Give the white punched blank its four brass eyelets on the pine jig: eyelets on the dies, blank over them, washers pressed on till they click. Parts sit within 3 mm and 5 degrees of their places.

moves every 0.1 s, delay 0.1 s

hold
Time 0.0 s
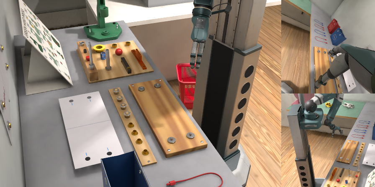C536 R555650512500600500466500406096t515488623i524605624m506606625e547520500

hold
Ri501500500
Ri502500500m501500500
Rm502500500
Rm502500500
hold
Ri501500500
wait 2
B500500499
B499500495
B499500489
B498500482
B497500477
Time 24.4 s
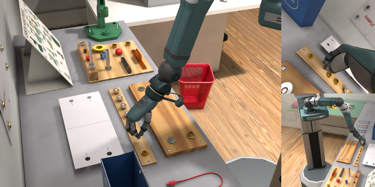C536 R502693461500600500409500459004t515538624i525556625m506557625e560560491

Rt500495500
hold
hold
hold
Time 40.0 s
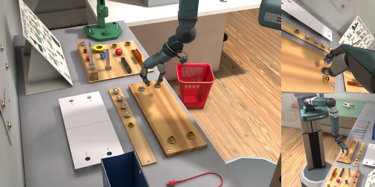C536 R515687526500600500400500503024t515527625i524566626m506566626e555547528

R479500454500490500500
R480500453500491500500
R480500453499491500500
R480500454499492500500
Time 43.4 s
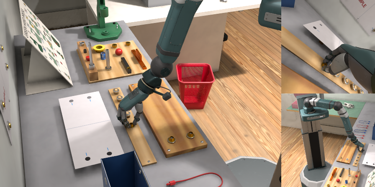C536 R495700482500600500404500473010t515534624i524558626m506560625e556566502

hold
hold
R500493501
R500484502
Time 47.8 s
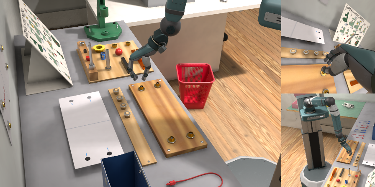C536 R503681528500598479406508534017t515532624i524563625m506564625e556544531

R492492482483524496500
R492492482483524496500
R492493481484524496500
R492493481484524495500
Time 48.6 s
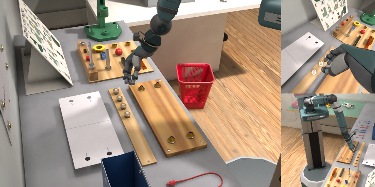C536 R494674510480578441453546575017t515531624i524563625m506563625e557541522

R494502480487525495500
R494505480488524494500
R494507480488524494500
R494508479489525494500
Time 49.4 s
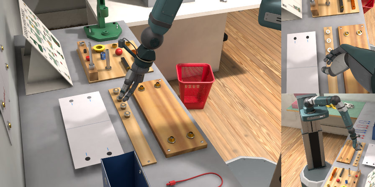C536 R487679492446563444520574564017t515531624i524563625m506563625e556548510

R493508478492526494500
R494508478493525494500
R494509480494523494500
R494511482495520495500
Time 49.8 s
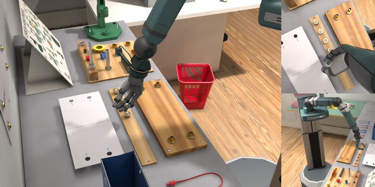C536 R484683483434563460548577542017t515531624i524563625m506563625e556555503

R494517488497513497500
R494522493499506499500
R495517497
R498508499500500500500
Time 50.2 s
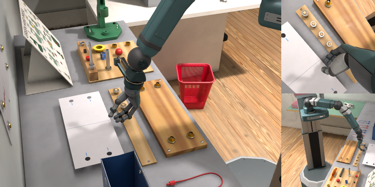C536 R481691479430565469557576531017t515531624i524563625m506563625e556566500

hold
hold
hold
R500506500
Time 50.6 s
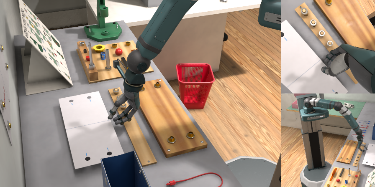C536 R481692479431565469557576531017t515531624i524563625m506563625e557568500

R499511500
R497512500
R495509499
R492505497
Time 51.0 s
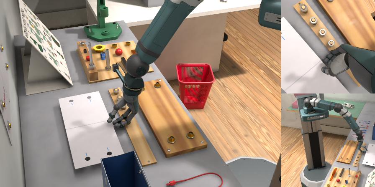C536 R480696478431565469557576531017t515531624i524563625m506563625e557573500

R489501496
hold
R498500500
hold
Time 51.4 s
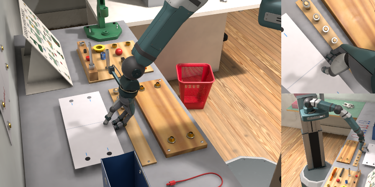C536 R477697477431565468557576531017t515531624i524563625m506563625e557578500

Rt500504500i500495500m500495500
hold
Ri500495500m500495500
Rt500504500i500495500m500495500
Ri500495500m500495500
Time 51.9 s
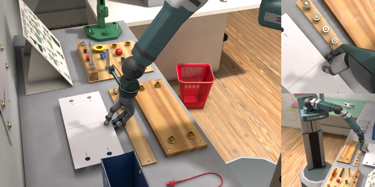C536 R477697477430565468557576531009t515534624i524558625m506558625e557578500

Rt500503500i500494500m500495500
Rt499500500i499499500m500499500
Rt500506498i499497498m500498498
Rt501513496i498495497m499496497
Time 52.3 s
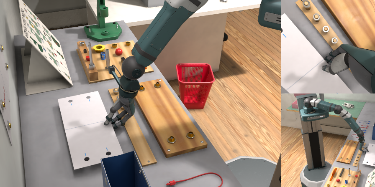C536 R477697477430565468557576531004t515535625i524555626m507553626e557578500

Rt502516494i498493497m499494496
Rt502514495
Rm500494497
Ri499493497
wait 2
R500499500499500502500
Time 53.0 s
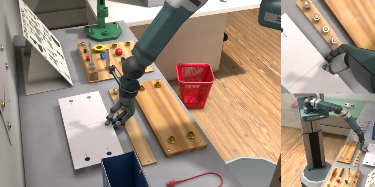C536 R477697477430564468557576531000t515538624i524554625m507553624e557578500

R501498500498500504500
R501497501498500507500
R501496501497500510500
R501495501496500512500
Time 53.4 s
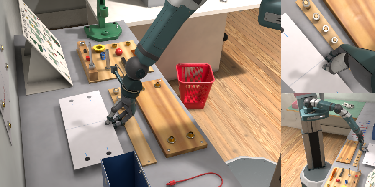C536 R477696477426559467552581529000t515539623i524553624m507552624e557575500

R501494501495500514500
R501494501495500515500
R501494501495500516500
R501494500495500516500
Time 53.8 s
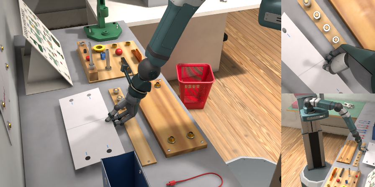C536 R477693477416540464534591523000t516539623i524552624m507551624e557571500

R501493500495500515500
R501491500495500515500
R503488501495500515500
R513484505495500514500t500512495m499497499
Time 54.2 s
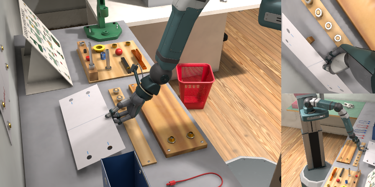C536 R477689477409517462512598516000t516539623i524552624m506550623e557571500

R525480509496500513500
R535484512497500509500
R541491514
R544496515
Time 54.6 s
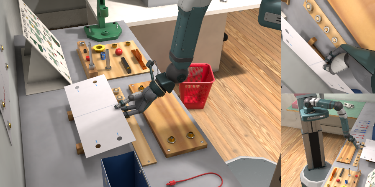C536 R487681480408499462494599511000t515539623i523552624m506551623e557567500

R545499515500500500500
R545500515
R545501515500500500500
R545501515500500499500
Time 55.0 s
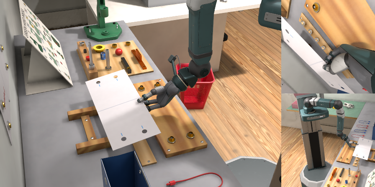C536 R506680487408499462494599511000t515539623i523552624m506551623e557564500

R545500516
R545500516500500500500
R544501515500500500500
R540503513500500499500
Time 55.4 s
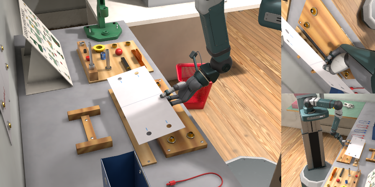C536 R526680493408500462496599511000t515539623i523552624m506551623e556566500

R535506512501500498500
R526506509501500498500i499496499m500498499
R518505506
R510504503500500499500
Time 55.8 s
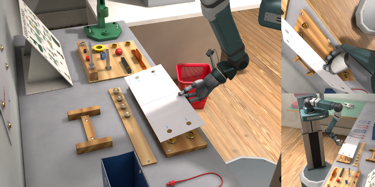C536 R542683499408503462499599512000t515539623i523552624m506551623e557573500

R505503502
R502501501
hold
hold
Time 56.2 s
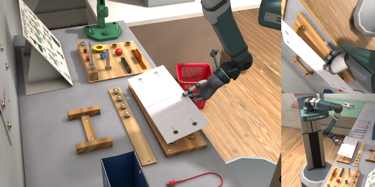C536 R545684499408504462499599512000t515539623i523552625m506551623e557574500

hold
hold
R496506501501500500500
R493512501
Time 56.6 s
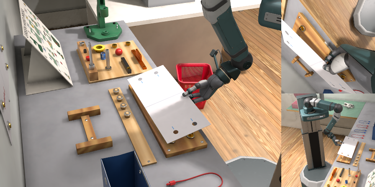C536 R544684499408504462499599513000t515539623i523552625m506551623e557574501

R494515501
R497515501501500500500
R502512500501499499500
R507507499501499498500
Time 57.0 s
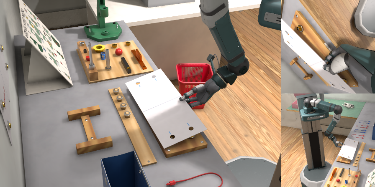C536 R542690500408504462499599514000t515539623i523552625m506551623e557578501

R505503499501499498500
R503502500501500497500
R501502500501500497500
R500501500501500497500
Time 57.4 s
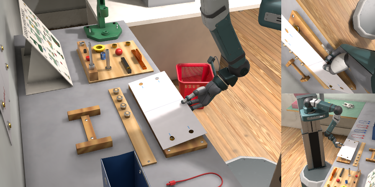C536 R544692499408508461503599515000t515540623i523552625m506551624e557579501

hold
hold
Rt499512496i499495498m500498500
hold
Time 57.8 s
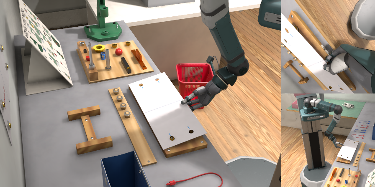C536 R544692499408511461505599516000t515540623i523552625m506551624e557578501

hold
Rt500513495i499494498m500496498
hold
hold
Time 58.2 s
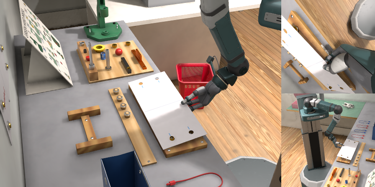C536 R544692499408511461505599516000t515540623i524552625m506552624e557578501

R501501501500500499500
R501501501501500498500
R501502501501500496500
R501503501502500494500
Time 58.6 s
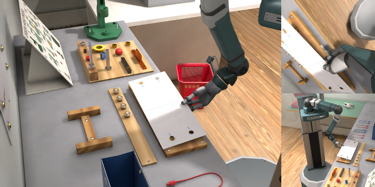C536 R544693499409513462507598516000t515540623i524552625m506552624e557577501

R500502501502500492500
R499502500503500491500
R499502500503500489500
R499501500504500488500
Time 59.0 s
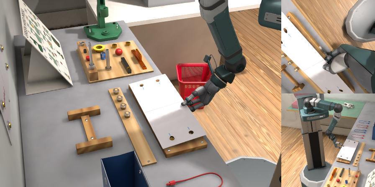C536 R544694500410524462518596519000t515540623i524552625m506552624e556572501

R499501500504500487500
R499501500504500487500
R499500500504500487500
R499500500505500487500
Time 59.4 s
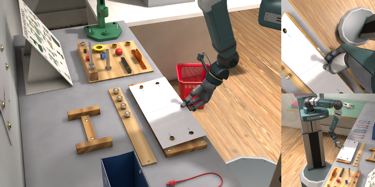C536 R544696500417542464535590524000t515540623i524553625m506552624e556563501

R498500501504500488500
R498500501503500491500
R499500500502500495500i497492497
hold
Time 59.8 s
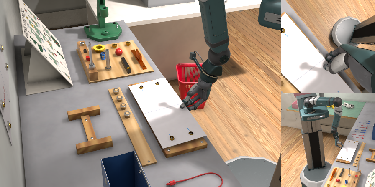C536 R544696500426558467551581529000t515540623i524554625m506552625e557555501

hold
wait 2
R500499501t500506498i499495498m500497499
Rt501500500i500499500m500499500
Rt500498500i500502500m500502500
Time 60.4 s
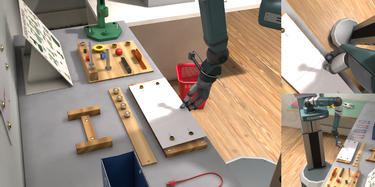C536 R544696500426559467551581529000t515540623i523554625m506553625e557555501

Rt500497500i500503500m500503500
hold
Rm500502500
Rm500502500
Rt500502500i500502500
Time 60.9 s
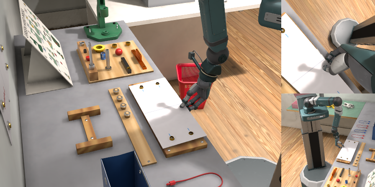C536 R544696500426559467551581529004t515537623i523556625m506555624e557555501

R501500500m500502500
R506500502
R512499504i500502501
R515497505
R514492505501498500500t500494500i500507500m500507500
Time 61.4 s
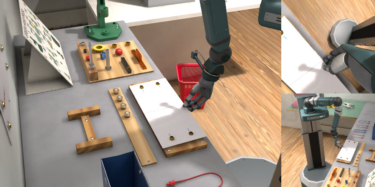C536 R548696501426559467551581529004t515539623i523558626m506557625e557555501

R508478504502493501500t500486501i500512500m500513501
R500467502504488502500t500486501
R490472501506483503500i501506500
R482484500507478505500m500503500
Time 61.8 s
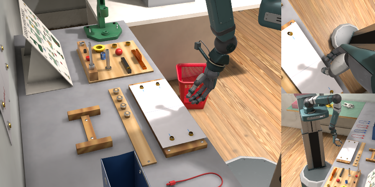C536 R550686502430559460545580539028t515526624i523569626m506569626e558547503

R478491499508476506500
R477492499509475506500
R477492499510474507500t501499500
R477492499510473507500
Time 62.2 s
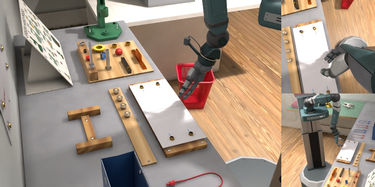C536 R541681501443560444520576562031t515524624i524570626m506570625e559541507

R477492499511474507500
R477491499511474507500
R477492498512473506500
R476493498512473506500
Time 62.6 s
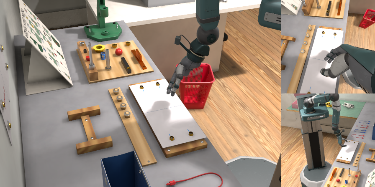C536 R532678500461565435484565575032t515524624i524570626m506571625e559538511

R476495497513473507500
R476497497513473507500
R476499496514473506500
R476501496514473506500
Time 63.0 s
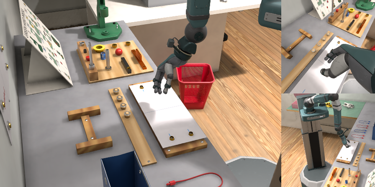C536 R522676499481576437448547572032t515524624i524570626m506571625e559537513

R475503496514473506500
R475505496515473506500
R475505495515472507500
R476505494516472507500
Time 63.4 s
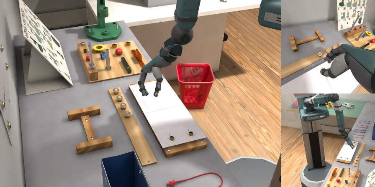C536 R511679497498587451419527552032t515524624i524570626m506571625e558540513

R477505495516473507500
R476504495516473507500
R476505494517473507500
R477506494517473507500
